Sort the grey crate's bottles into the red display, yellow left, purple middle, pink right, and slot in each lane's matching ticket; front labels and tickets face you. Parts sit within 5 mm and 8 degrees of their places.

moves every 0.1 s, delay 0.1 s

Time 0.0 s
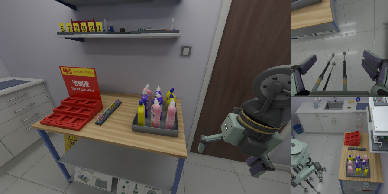C527 R558574301495599512593509464120e587549216

hold
B504501500
B514502500
B529505500
B544507500
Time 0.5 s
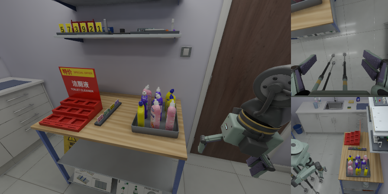C527 R558573302495599512593509464120e587549215

B555509500
B560510501
B563511501
B560511500
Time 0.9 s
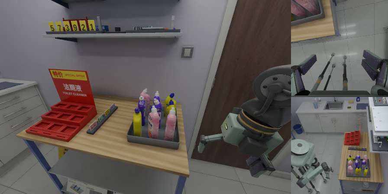C527 R558574301495599512593509464120e586549212

B555510500
B545507500
B533505500
B519503500
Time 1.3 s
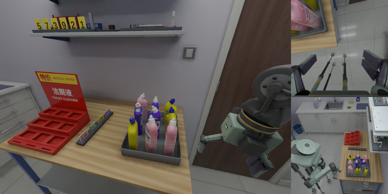C528 R558574301495599511593509464120e587549215

hold
hold
hold
hold
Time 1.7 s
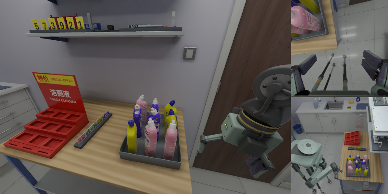C527 R558574302495599512593509464120e587549216

hold
hold
hold
R500500507502496501500
R499501515504491501500
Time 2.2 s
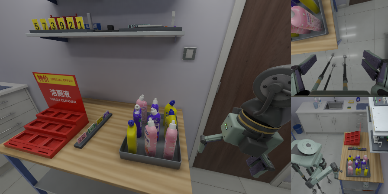C527 R558574301495599512593509464120e587549216

R499500524506486502500
R500500529507483502500
R501498533508481502500
R501497535508482502496
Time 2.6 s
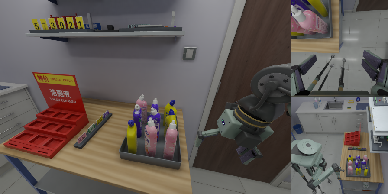C527 R558574310490598518597513481120e591553223

R501495536508482503500
R502495536508482503495
R502496533508483503500
R502496530509482503500
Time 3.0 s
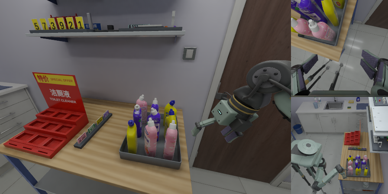C527 R559572325481595524598518509115e595559236

R502497527509482504500
R502498523509483504497
R502499521508483504500
R502500518508483503500
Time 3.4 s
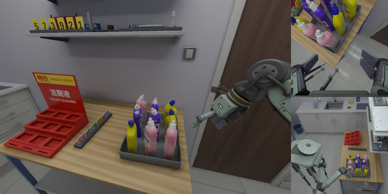C527 R559571335470591528592520533114e596566246

R502500516508482504500
R502500514508483504500
R502501513508483505500e500509509
R501501513508483505496e499502509
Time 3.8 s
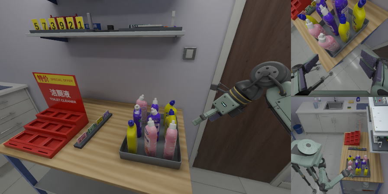C527 R560570342458586529579520557112e597573254

R500501514508483505500
R499501516508483505495
R498500518509483506500
R497500519508483506500
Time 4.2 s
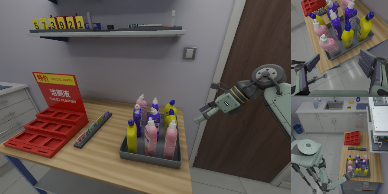C527 R560570348445579526562518577107e596575260

R495500522508483506500e494499525
R494500525508483506500e493494527
R494499528508483506500
R493500529507483507497
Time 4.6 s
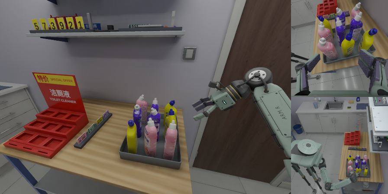C527 R559571358431570518536511593106e594577271

R492501532507484507500e482493540
R492500533507484507500e478488540
R493499529507487506500e478490538
R494499522505490505500e480493531
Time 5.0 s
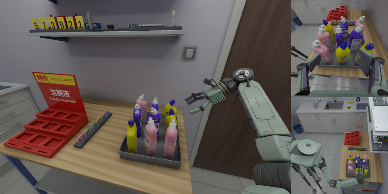C527 R556570369422562508515505599103e586574288

R497501512e489496516
hold
hold
R501499500500500500500
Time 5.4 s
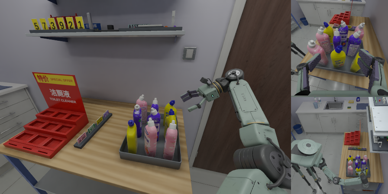C527 R554571376418557502502500600103e581572296

R500500501
hold
hold
hold
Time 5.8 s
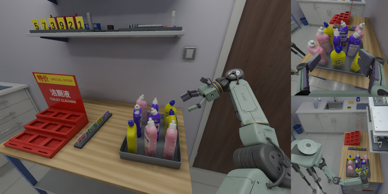C527 R554571376418557502502500600103e580572296

R491514498500502500503
R481529497500504500506
R474541495500505500500
R473542496500505500500
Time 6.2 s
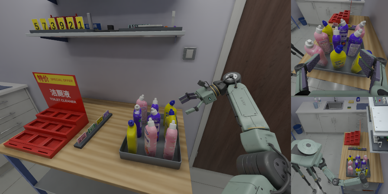C527 R551576376418557504505500600109e583578293

R474543497
R477541500
R483533501
R486526501
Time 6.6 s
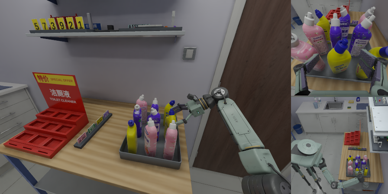C527 R541591375418557508509500600109e587592286

R490519501
R492515501
R496508501
hold
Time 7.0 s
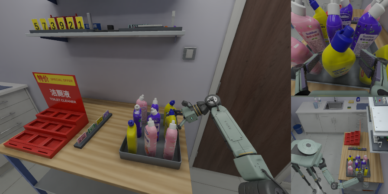C527 R536602375418557508509500600109e586597285

hold
R500500499500501500460
R500500499500501500460
R500500500500500500460
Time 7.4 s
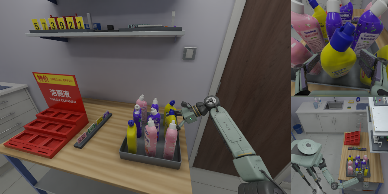C527 R535603375418557508510500600108e586598285

R501500501500500500463
hold
hold
hold
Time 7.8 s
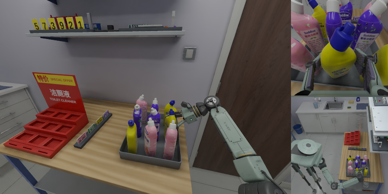C527 R535603375418557508510500599082e586598285

hold
hold
hold
R500486500
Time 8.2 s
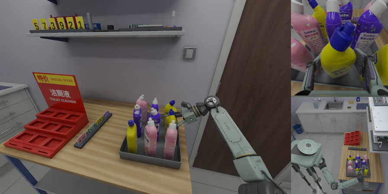C527 R535603375418557508510500599081e586598285

R501471501500502500500
R502455503501507500500
R503450505501511500500
R501451510500515501500
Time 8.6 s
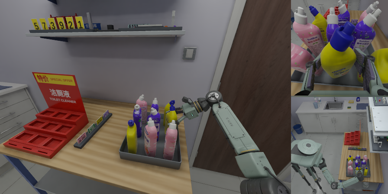C527 R536594376419557512514500599081e587593285

R497455514500517501500e505474493
R494460513501518500500
R493460508501519500500
R495462503500520500500
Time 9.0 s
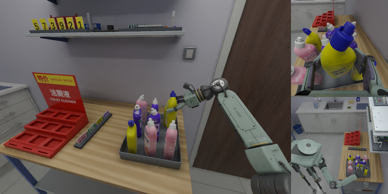C527 R535576381424557530536500593081e589583283

R497464500500519501500
R496464498501518501500
R494462497501518500500
R489458496500519500500
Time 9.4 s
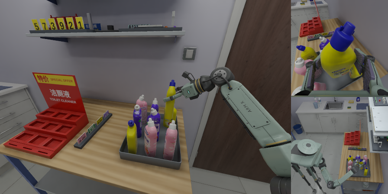C527 R533561382434557549560500580081e591573276

R484456496500519500500
R481454496500519500500
R482456496500518500500
R485462497501515500500
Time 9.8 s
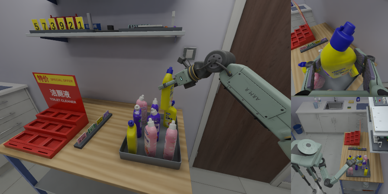C527 R527544380450557565579500561081e590555270

R489472497501511500500e489474496
R495484499
hold
hold
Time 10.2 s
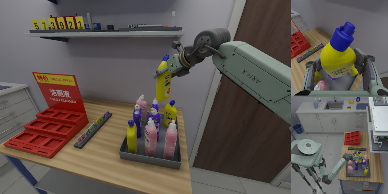C527 R522532379461557573588500547081e585542267

R500499499
hold
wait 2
R500498498
hold
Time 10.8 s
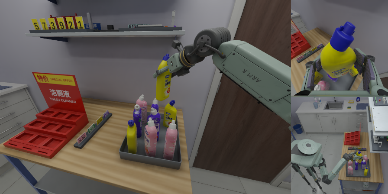C527 R522532379461557573588500547081e585543267

hold
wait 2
B499502500
B498506500
B496510500
